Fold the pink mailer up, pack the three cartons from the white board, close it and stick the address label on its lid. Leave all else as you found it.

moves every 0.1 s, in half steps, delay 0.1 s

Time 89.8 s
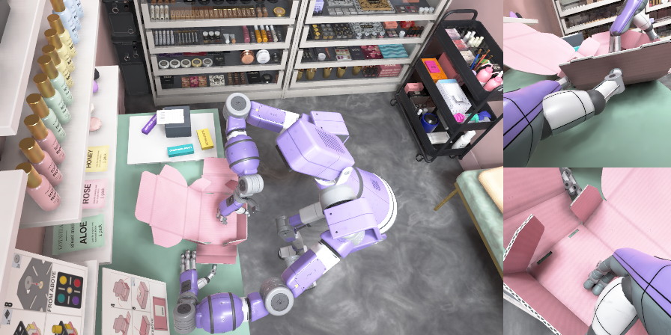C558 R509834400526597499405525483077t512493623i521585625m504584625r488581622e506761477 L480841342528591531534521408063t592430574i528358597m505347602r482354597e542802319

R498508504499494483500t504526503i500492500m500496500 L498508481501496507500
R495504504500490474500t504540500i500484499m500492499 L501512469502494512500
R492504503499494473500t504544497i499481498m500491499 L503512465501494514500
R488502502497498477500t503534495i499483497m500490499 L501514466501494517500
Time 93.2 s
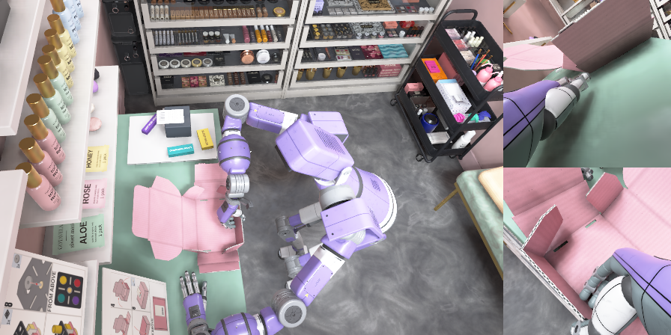C558 R511834396545589503418542460028t516521625i521565625m504562625r488559622e506766479 L478849325492594534531535411030t556396575i526357597m505347602r483358602e553807312

L551448449488494502500
L560434444487494500500
L555426456485494497500
L545414477479496493500
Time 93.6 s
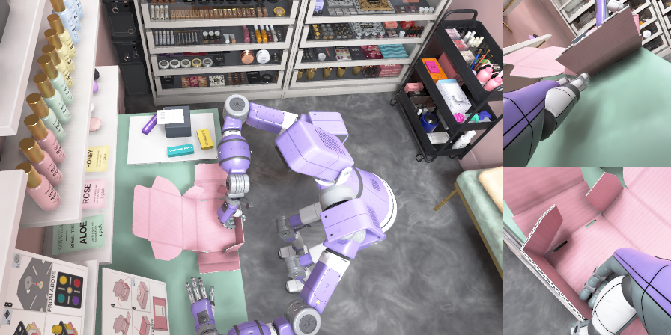C558 R511834396545589503418542460028t516520625i521565625m504562626r488559622e506766479 L486840316491596527533528410030t556396575i526357597m505347602r483358601e564804302

L539406494474498490500
L537400501473496488500
L536402510474496487500e511448481
Re500494497 L528428542474496487500
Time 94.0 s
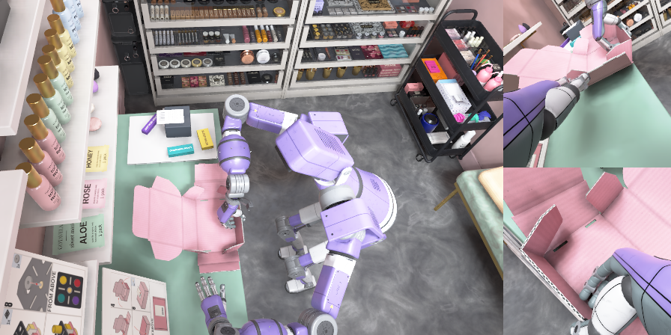C558 R511834396545589503419542460028t516520625i521565625m504562625r488559622e506766479 L496820312496600508537509408030t556396575i526357597m505347602r483358601e572795295

L518460578476496489500
L512474598478498489500
L512480605478498489500
L511494607478496489500
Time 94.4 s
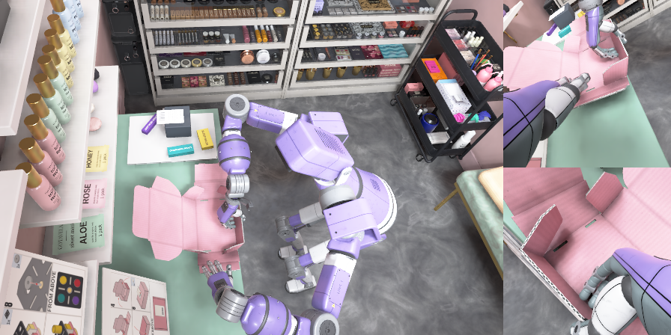C558 R511834396545589503418542460028t516520625i521565625m504562625r488559622e506765479 L501808326505599489540488409030t556396575i526357597m505347602r483358601e569789295

L506512597478496489500
L499540588480498491500
L491568579483500491500
L488580571485500491500
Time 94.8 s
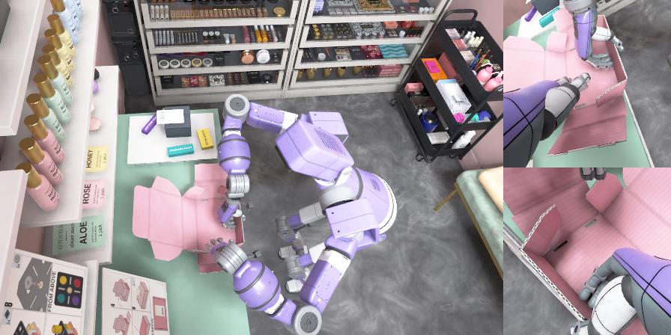C558 R511834396545589503418542460028t516520625i521565625m504562625r488559622e506765479 L503811347513595471540469414030t556396575i526357597m505347602r483358601e557791302

L488580566485500491500
L494568541
L500556510497500500500
L504542489
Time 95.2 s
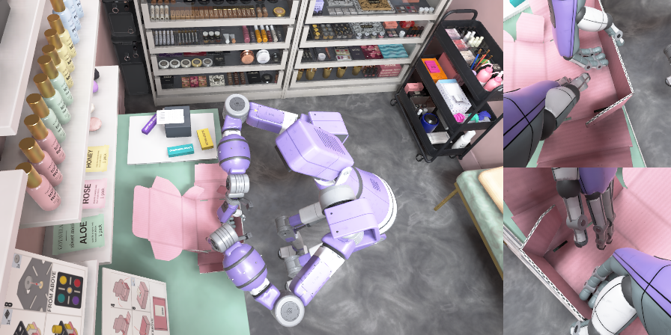C558 R511834396545589503418542460028t516520625i521565625m504562625r488559622e506765479 L501828360518591462538458418030t556396575i526357597m505347602r483358601e549798310

L508530484
L506518488
hold
L502510496m499504505
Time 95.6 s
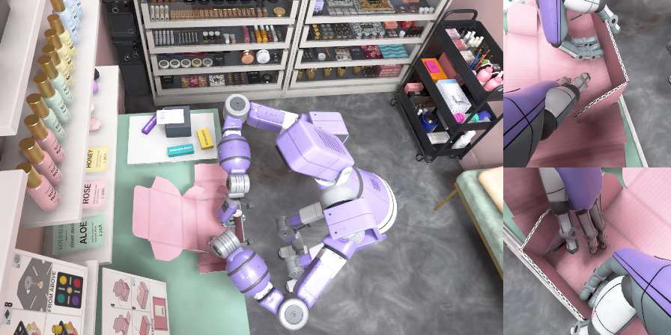C558 R511834396545589503418542460028t516520625i521565625m504563626r488559622e506765479 L502833358516592463539460417032t556396575i526357597m505343597r483358601e553800308

hold
R500500500500502500500t499501500 Lm499505506
R498496501499506506500t500501500
R498492504499510511500t500499500i500501500m500501500r500501500 Lm499506507
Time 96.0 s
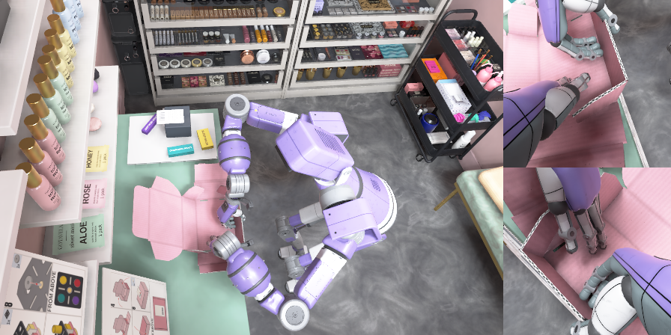C558 R511834396544590503418542461028t516520625i521565625m504563626r488559622e506765479 L502834358516592464539461417032t556396575i526357597m505343597r483358601e554801307

R497488505500514513500t500498500i500502500m500502500r500502500
R495488504500514513500t500497500i500503500m500503500r500503500 Lm499508510
R493492501502512512500t500497500i500503500m500503500r500503500
R491496502503510508500t500495500i500507500m500507500r500507500 Lm499507509
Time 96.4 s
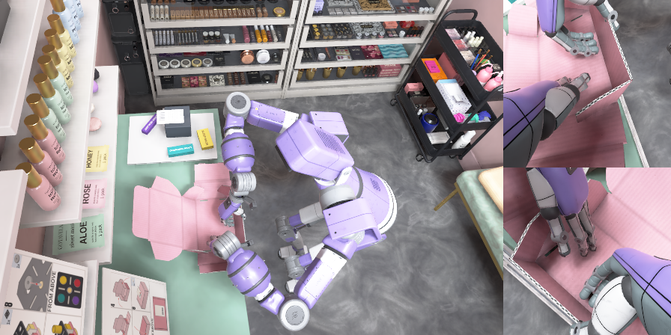C558 R510832397536593498411534469032t516518625i521566625m504564625r488560622e506763479 L502834358516592464539461417031t556396575i526357597m505343597r483358601e554801307

R488496502505508506500t500490499i500512500m500515500r500513500 Lm499509510
R487496500505508506500t500485499i500516500m500519500r500518500
R487498500504508505500t499480498i500518500m500520499r500522500
R487498500504506505500t499480498i500515500m500516500r500517501 Lm499510511
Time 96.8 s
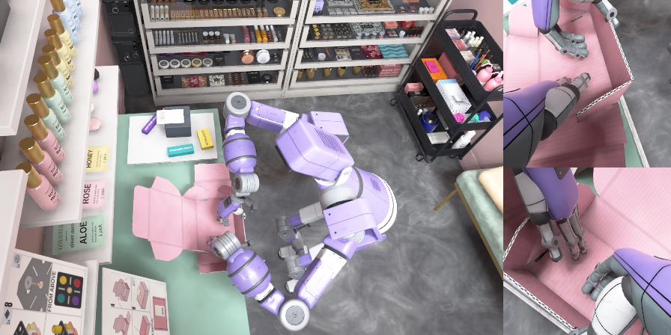C558 R508831397530595499407529476056t516507624i521579625m504579626r488574622e506761477 L502833358515592464539461416031t556396575i526357597m504344599r483358601e554801307

R490498500504506505500t499487499r500514500 Lm499511512
R490498500505506503500t500500501
R490500500504506502500t500508502 Lm499512512
R490500500502504503500t500510501 Lm499512513
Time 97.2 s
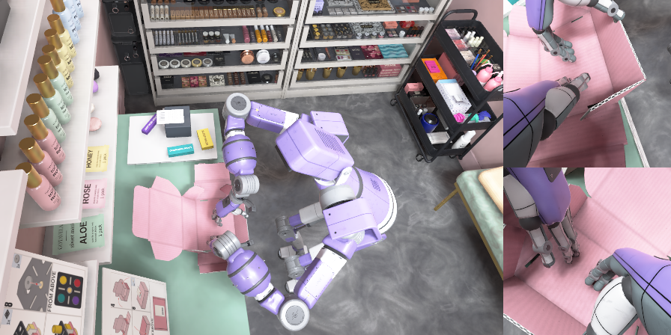C558 R506831397527596501405527482090t515489623i522593625m504594626r488593622e506760475 L502833358515592465539461416031t556396575i526357597m504344599r483358601e554801307

R491500502502504503500t500510501 Lm499513513
R490500500502504503500t500512501
R487502500502504503500t500512501e501492492
R487506500502504503500t500512501 L502510493492500493500m501513512e494494502
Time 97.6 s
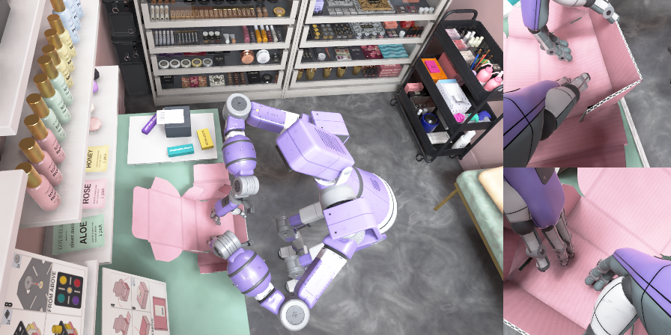C558 R505830398526597502405526485086t515492623i522594625m504594626r488594622e506759474 L502833358515592465539462416030t556396575i526357597m503346601r483358601e554801307

R488514502497504500500t500511501 Lm501512512e494492502
R491518505493502498500t500508501 Lm502512512
R494524505493502498500t500507501
R498524501t499505501 Lm502513513
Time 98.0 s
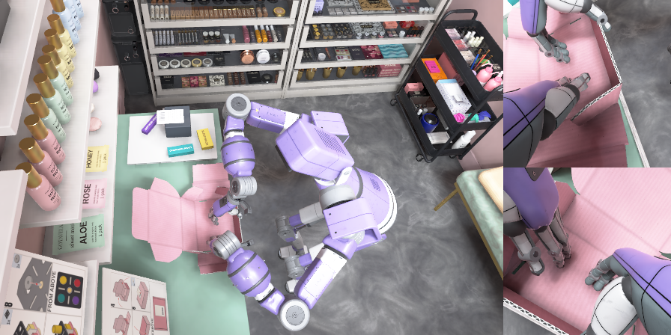C558 R503832398526597499404526487078t516501624i522594625m504594626r488594622e506760475 L502833358515592465539462416030t556396575i526357597m503346601r483358601e554800307

R497518500 Lm503513513
R500516500t498505501
Rm501502501
Rt499505501m501503501 Lm504514513
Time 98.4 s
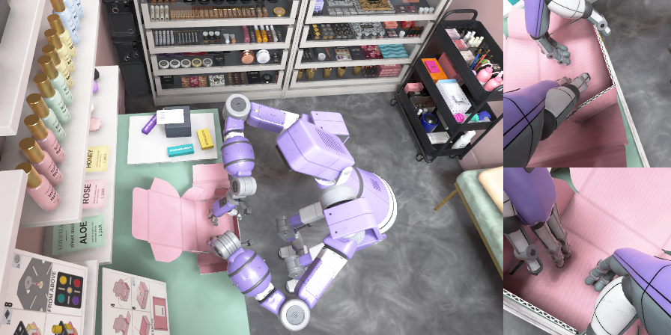C558 R502834398525597498404524487078t515500624i522594625m503592624r488594622e506761475 L502833358515592465539462416030t556396575i526357597m503346601r483358601e554800307

L502508496
Rt499505501m501504501 L502492503492498493500m504514513
Rt499505501 L503470508492494493500m504513513
R504514502t499505501i499501500m502505501 L503440495498496497500m503511510
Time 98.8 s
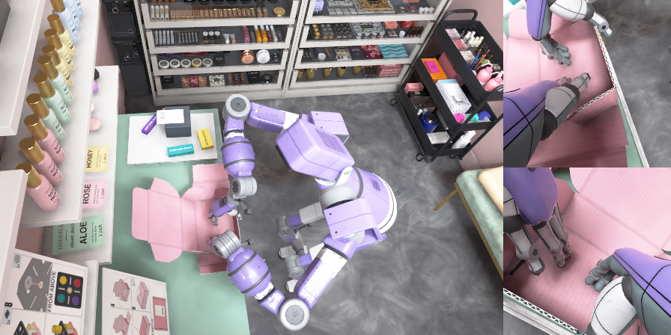C558 R502834398525597498404524488079t515499624i522593625m503592624r488594622e506761475 L502832359516592464540461417028t556396575i526357597m504350606r483358601e553799308

R507514502t499505501m502505502 L503416472506500501500m500497498
R510514503m502505502 L508414445512500506500m498489490
R514514502 L513418426516500508500m498488488
R517516502t499503500m501504502 L515438416519500508500m498493493
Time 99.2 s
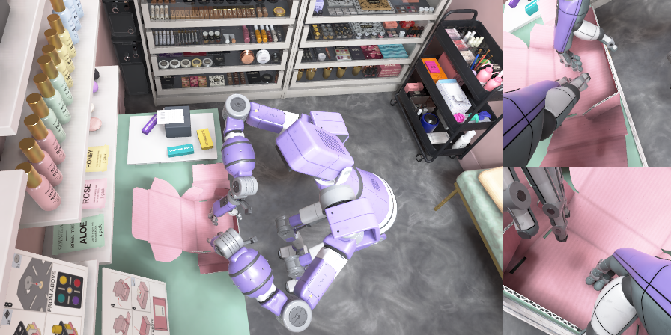C558 R503834398524597498404524488079t515500625i521595625m504594625r488594622e506761475 L504816353515594468542465416026t556396575i526357597m506354610r483358601e554793304

R520516502t499502500 L515456409520500509500m499497496
R521518504t499500500i500498500r500499500 L518486401522502511500r500501500
R521518504t500503500i500495501m500495501r500495500 L521512394524504511500r499497496
R522518503t500509501i500493501m500491501 L522522390524504511500e593486469
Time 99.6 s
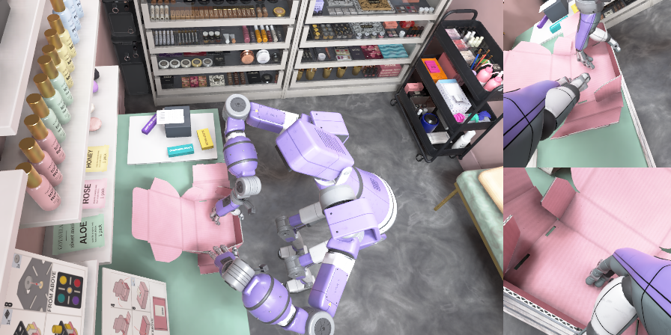C558 R505834399522597498403522488081t515502625i521594625m504602624r488594622e506761475 L507807334508598484543482411029t556396575i526357597m504347602r483359602e570789295

R522520503t500516500i500491501m500487501 L515526396524504511500
R518518503i500493500 L485546430522504508500
Rt500507500m500488502r500498500 L453570463521502507500r500497496
Rt500502499i500497499m500488501r500494500 L432582485518502506500
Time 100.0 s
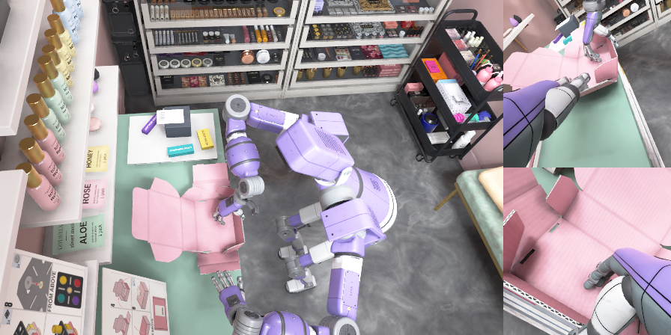C558 R508834399522597498403522487063t515513625i521585626m504599623r488590622e506761475 L508813314499600503541503409029t556396575i526357597m504347602r482358601e584789291

Rt500500499m500489501r500492500 L430584489518504506500
Rt500499500m500491502r500493500 L430584489518504506500
Rt499500500i500498500m500493502r500494500 L428584493518504506500
R507512502 L433578512517504505500
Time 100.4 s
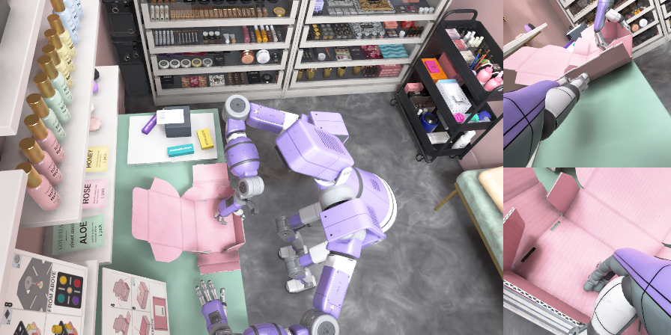C558 R508834399524597498404523487057t516513625i520582625m504589623r488582622e506762475 L494831311495598518538519410029t556396575i526357597m504347602r483358601e571799297

Rt500500499i500499500 L441568535515506506500
L452554561512510506500
Rt500499500i501501500 L460544578509512505500
L477524551
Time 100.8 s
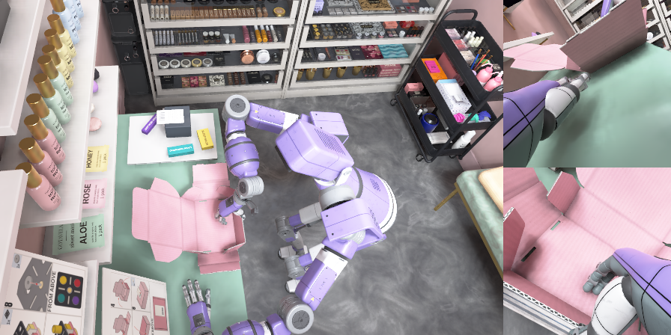C558 R508835399524597498404524487056t516512624i520580625m504585624r488579622e506762475 L481846319493595531533532411029t556396575i526357597m504347602r483358601e556805308

L492508519501502502500
L498500501
Rt499500500i500501500
hold
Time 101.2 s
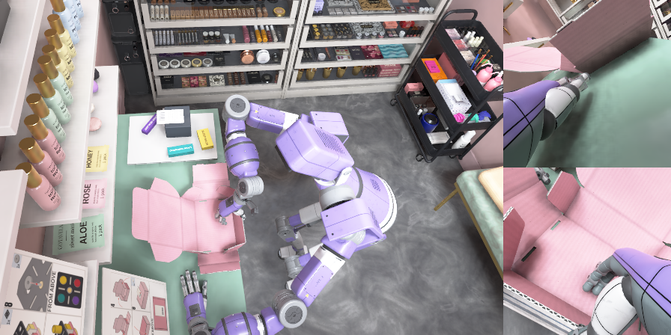C558 R508835399524597498404524487057t516510624i521580625m504584624r488579622e506762475 L478849326492594534529534411029t556396575i526357597m504347602r483358601e553807311

Lt505503499
Lt504504499
Lt504504499
Lt505505498
Lt508507498
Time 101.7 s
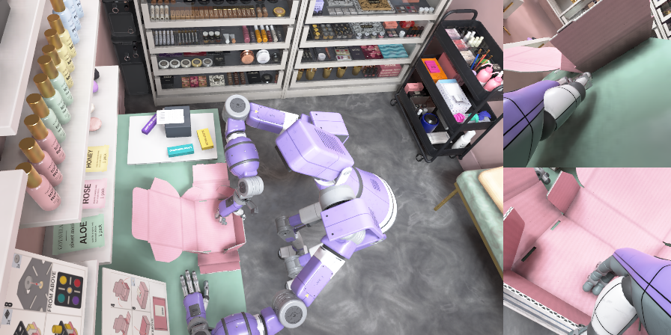C558 R508835399524597498404524487057t516510624i521580625m504584624r488579622e506762475 L478849326492594534530534411033t559400574i526357597m504347602r483358601e553807311

Lt511508498
Lt515510497
Lt518512497
Lt518513496
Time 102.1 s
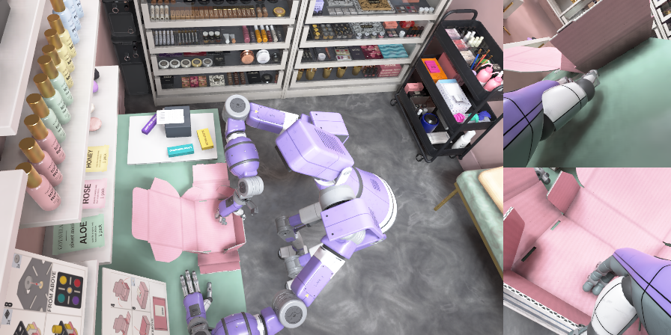C558 R508835399524597498404524487057t516510624i521580625m504584624r488579622e506762475 L478849326492594534530534411041t571408571i526357597m504347602r483358601e553807311

Lt515512496
hold
hold
R504510502501500489500 L476502522
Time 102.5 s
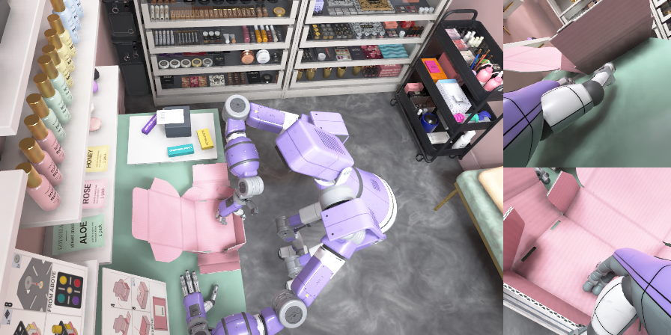C558 R508835399524597498404524487057t516510624i521580625m504584624r488579622e506762475 L478849326492594534530534411055t590422567i526357597m504347602r483358601e553807311

R501510502502500483500 L455504543
R500510503502500480500 L454504557499502498500
R500508503504500479500 L468504559500506500500
R500508500504500476500e498506504 L475504566500510500500t499500501
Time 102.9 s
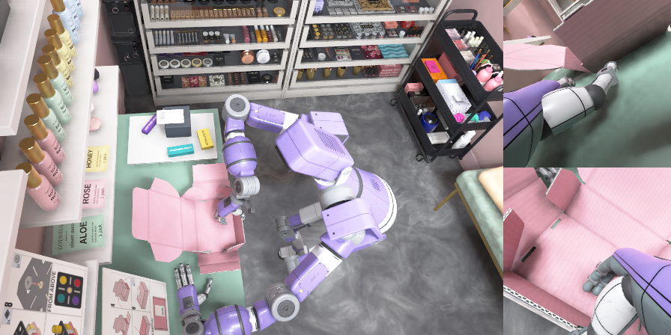C558 R507834399531595499406530488057t515510624i521580625m504584624r488579622e506762476 L471850333493594534529534411057t592424566i526357597m504347602r483358601e546806317

R498508501503500475500e498506501 L480502567500510497500
R498508501503500478500 L494494553504504486500t499501501
R498508501502500480500 L510488535509496473500t500501501
R498508501503498482500 L517484525508492465500t500501501e494492502
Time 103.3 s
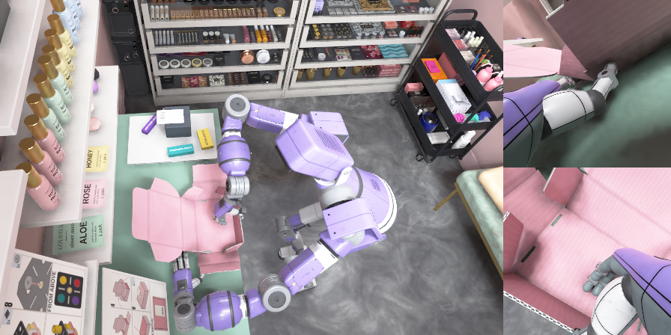C558 R507833399544590500411543488057t515509624i521579625m504582624r488579622e506762476 L468850347499594535526534410057t591424567i526357597m504347602r483358601e541807324

R498508501502498483500 L517484528510492464500t501503501e492492503
R501508502502500486500 L516484530510492464500t506509499
R501508502 L517482535510494464500t507511499
L521478529506500469500t507511498
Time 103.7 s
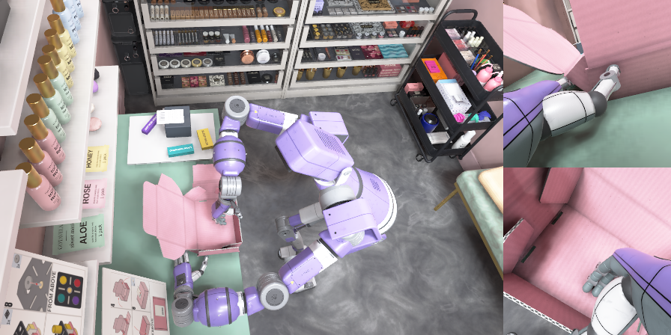C558 R506833399551586502415551489056t515509624i521579625m504581624r488579622e505764475 L473846353522588542540531414062t592429569i526357597m504347602r483358601e540806325

R504508502501500494500 L526474523501506476500t503505499
L531468516499512483500t497497500
L530468512497514487500
L520474522495512491500
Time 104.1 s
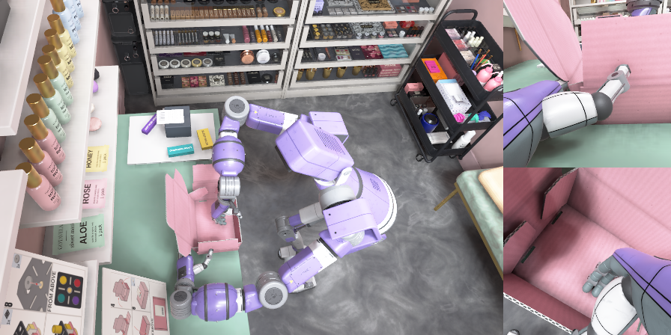C558 R506833399552585502415552489056t515509624i521579625m504581624r488579622e505764475 L479840358540581543543525413071t598438568i526357597m504347602r483358601e539805325

L506484533493508495500
L496496539492506506500t501495492r500499499
L488508540491506517500
L484516528491508527500t501496492
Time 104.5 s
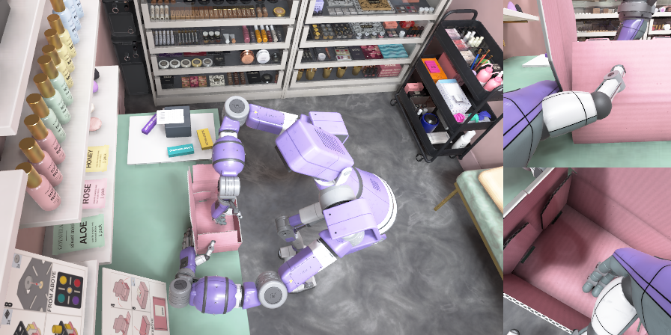C558 R506833399553585502416552489056t515509624i521579625m504581624r488579622e505764475 L481836364544582536538519409067t595433566i523356596m504347602r483358601e539805326

L484520515492510532500t500497494
L489516506493508521500t498495495i504502503
L495510504495504509500t497494496i504502503
hold
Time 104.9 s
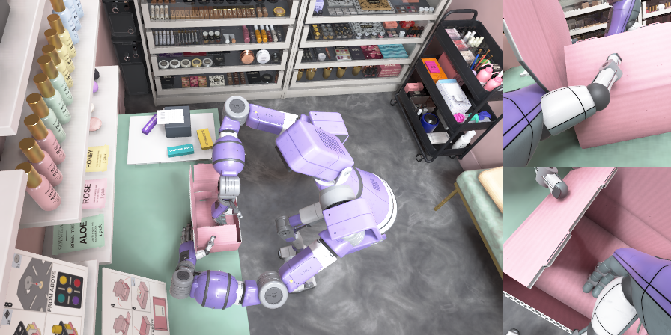C558 R506833399553585502416553489055t515509624i521578625m504580624r488579622e505764475 L478839368531590531530522407062t597428555i525355595m504347602r483358601e539807326

hold
Lt494495508
Lt484493522
Lt483492521
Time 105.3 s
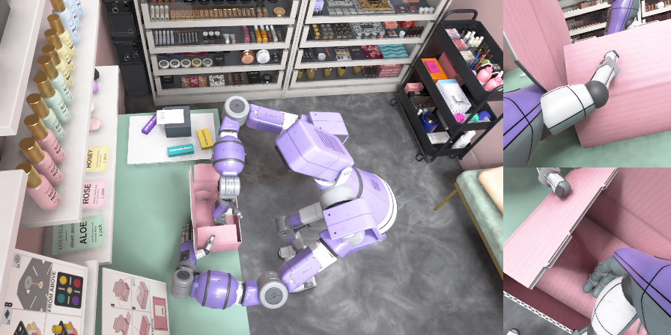C558 R506833399553585502416553490055t515509624i521578625m504580624r488579622e505764475 L478839368530590531530522407060t597426554i525355596m504347602r483358601e540807326

Lt479489515
Lt483492509
Lt489498507
Lt498508507
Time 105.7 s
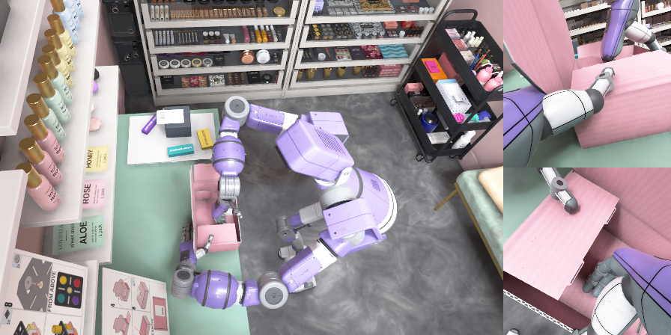C558 R506833399553585502416553490055t515509624i521578625m504580624r488579622e505764475 L478839368530590531530522407054t585420573i525356596m504347602r483358601e540807326

hold
hold
Lt501510510
Lt503512512
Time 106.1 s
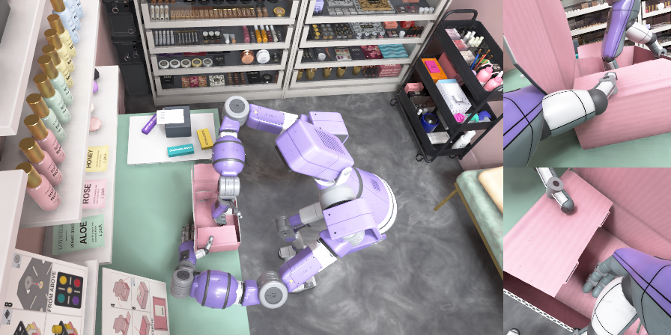C558 R506833399553585502416553490055t515509624i521578625m504580624r488579622e505764475 L478839368530590531530522407060t585427576i526357597m504347602r483358601e539807326

Lt504514512
Lt504515512
Lt503515511
hold
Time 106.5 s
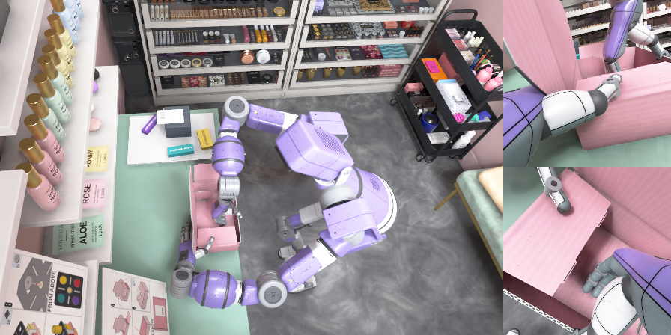C558 R506833399553585502416553490054t515509624i521578625m504580624r488579622e505764475 L477838368532589532531522407064t588431580i526357598m504347602r483358601e539806326

hold
R503492500t500500501i500505501m500506501r500501500
R503476500499498498500t500493501i500510502m500513502r500510501
R500458500499498506500t500483500i500517501m500520501r500519500
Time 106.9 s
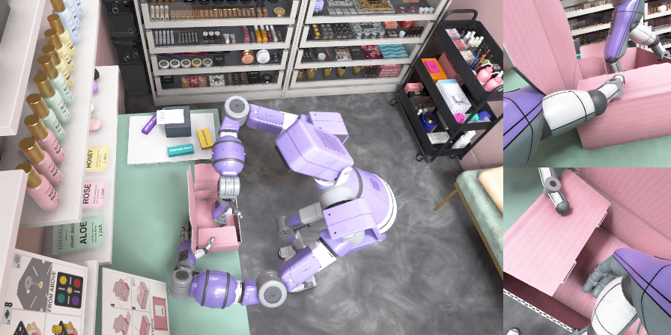C558 R506832399553585502416553490057t515509625i521580625m504582625r488579622e505764475 L477838368532589532531522408066t590433581i527357598m504347602r483358601e539806326

R498444501502496512500t500481498i500522498m500520500r500522500 Lt491503509
R500436503500494516500m500514499r500515499e511454501 Lt490505512
R500434503499494518500r500510499e515446506 Lt489507513
R500432503501494520500e515450503 Lt489506512
